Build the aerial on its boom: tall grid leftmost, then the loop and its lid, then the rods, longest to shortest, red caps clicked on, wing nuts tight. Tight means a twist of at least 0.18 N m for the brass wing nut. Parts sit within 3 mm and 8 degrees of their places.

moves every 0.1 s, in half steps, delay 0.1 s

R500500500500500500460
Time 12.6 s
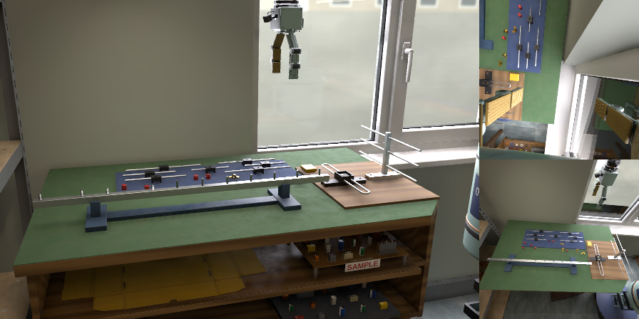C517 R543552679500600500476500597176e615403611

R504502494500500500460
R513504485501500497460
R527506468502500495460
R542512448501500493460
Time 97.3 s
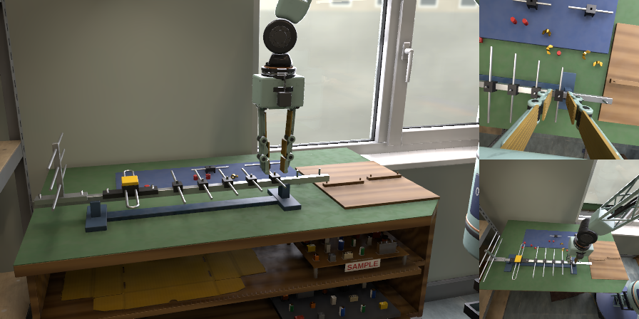C517 R526596554499600500597501525040e583407549

R500492557500542500500
R496502579499552498500
R497510589499554498500
R496512583500548500500
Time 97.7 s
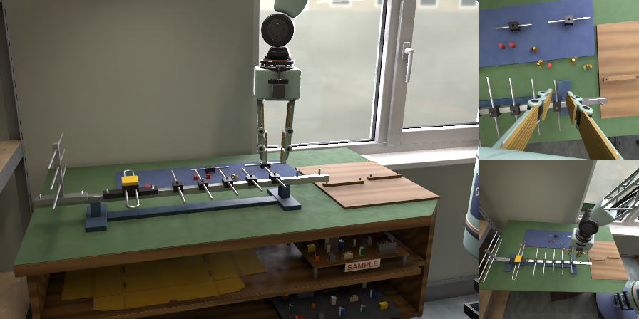C517 R526593565500600500600500498040e584406557

R498512573503544501500
R498512567504544500500
R497514574502548499500
R497516589502558499500
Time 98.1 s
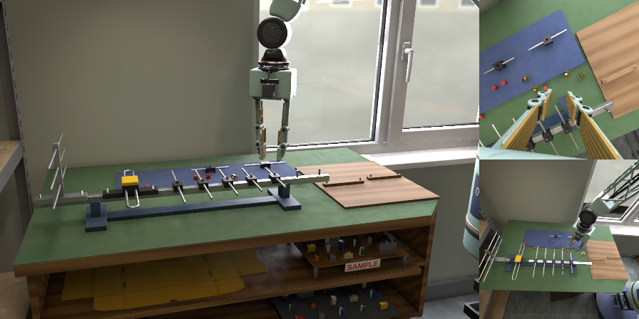C517 R526596582500600499593500464040e583409567

R497520603503564501500
R496520605503566501500
R497520603503564501500
R495518595503560501500
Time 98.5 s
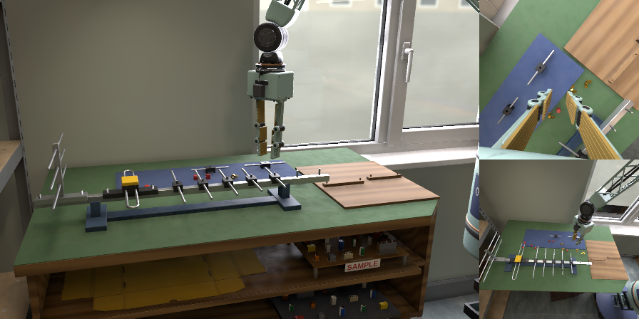C517 R525599602500600499568499427040e582414581

R498516578504550500500
R498514563504540500500
R497508546504528500500
R498506529503518501500
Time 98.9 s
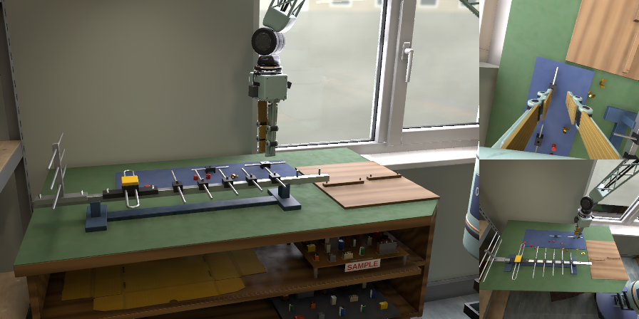C517 R524603618500600499538499408040e582419592

R500504515503508501500
R501504506503502501500
hold
hold
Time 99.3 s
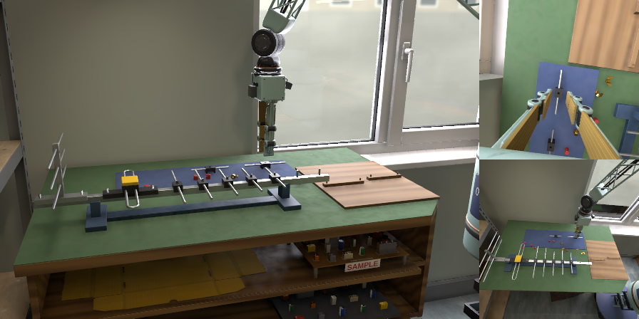C517 R524604624500600499527499404040e582421595

hold
R498512501
R498526501
R497538499
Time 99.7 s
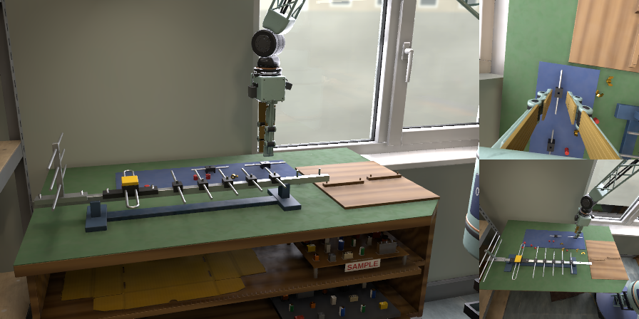C517 R524605624500600500527500404040e581421595

R497540499
R498536501
R498524501
hold
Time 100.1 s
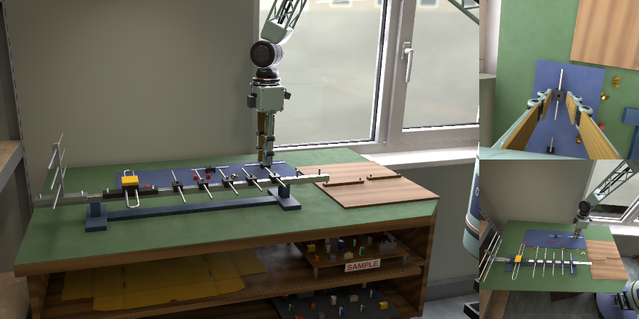C517 R524613624500600500527500404040e577427597

hold
R502500499
hold
hold
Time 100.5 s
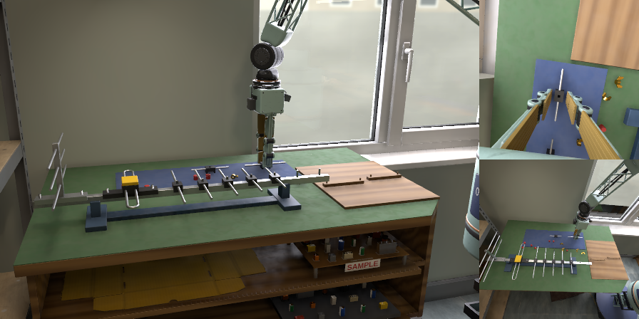C517 R524614624500600500527500404040e577427597

hold
R500500500500500500460
hold
hold
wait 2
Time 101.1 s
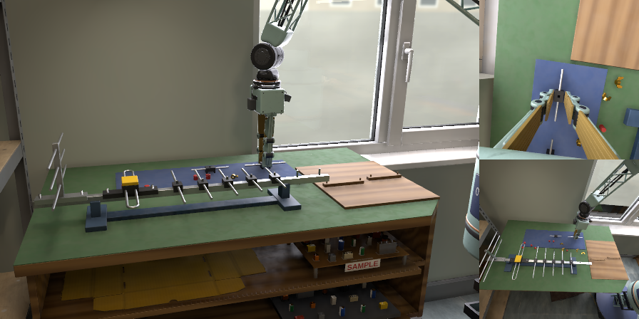C517 R524614623500600500527500404024e577427597

hold
R500494500
R501480497
R503470492
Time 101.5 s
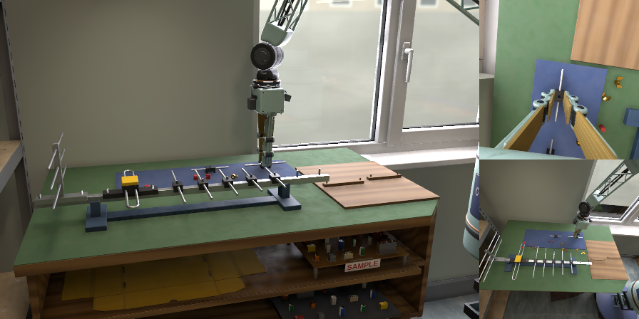C517 R524613623500600500527500404023e577427597

R503466483500496500500
R507468472500484500500
R511468457499466498500
R515468441499452498500
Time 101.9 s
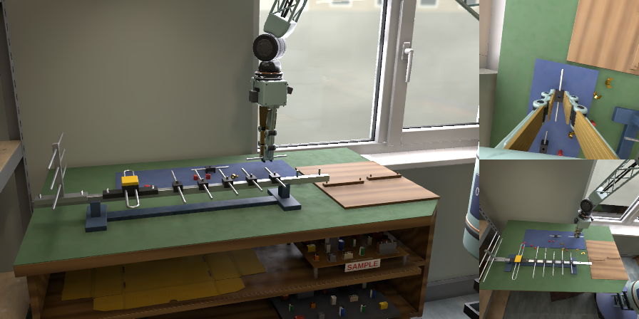C517 R525606619499600500535501406023e580422593

R521468420499440498500
R524468408499434498500
R526466402499432498500
R523468401498432496500
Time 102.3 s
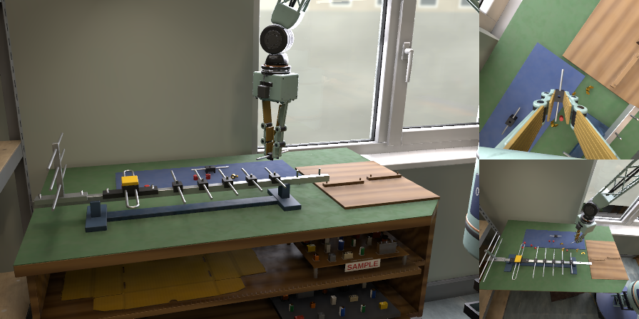C517 R529599602499600501572502431023e584413582

R526472402497432497500
R524474403497432497500
R525476405497432497500
R522478409497436497500
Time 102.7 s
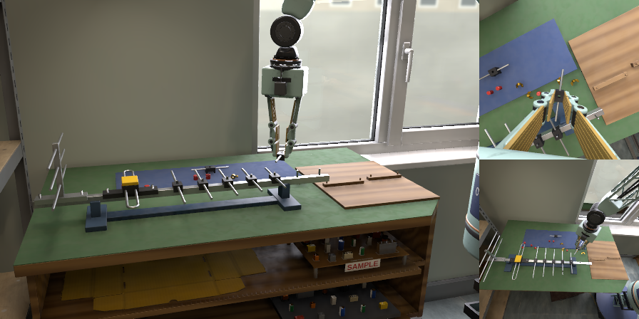C517 R534593582499600502597502475023e588405568

R522484417497442497500
R518486430497450497500
R514490443497460497500
R509492458497472497500
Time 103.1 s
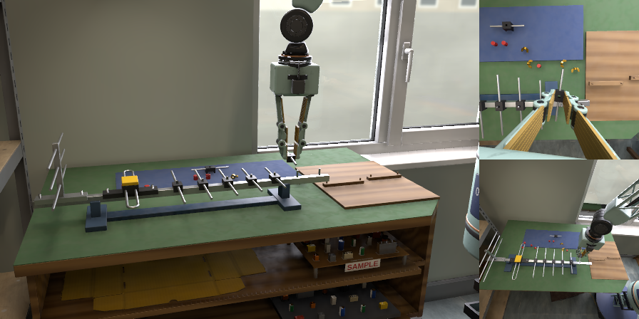C517 R539590565499600502599500515023e592400556

R507494472497482499500
R505498487497490499500
R500502496
R498506501
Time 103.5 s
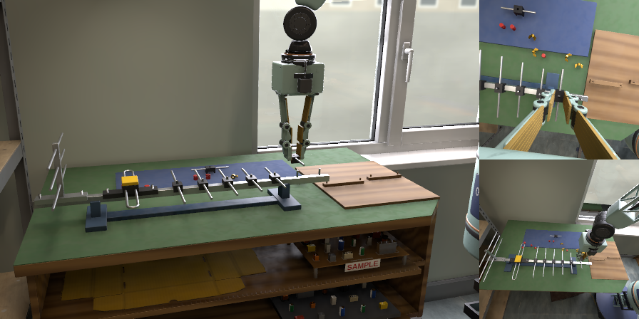C517 R540589560500600501596500527023e593399552

R498506501
R500504500
hold
hold
